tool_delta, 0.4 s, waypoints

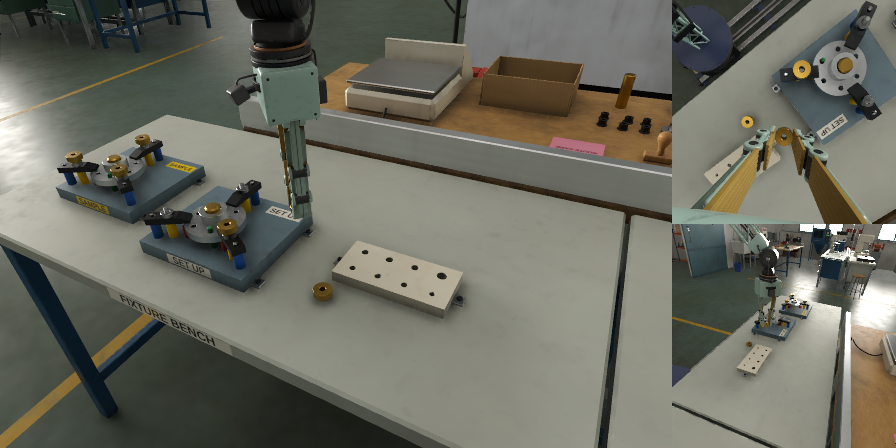R -87 438 693, 1 100 -2, -26 2 96, 32. Base. Camera 579, -3 58 81, 100 5 0

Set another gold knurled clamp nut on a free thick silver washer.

R549589486498500441490 B500500500
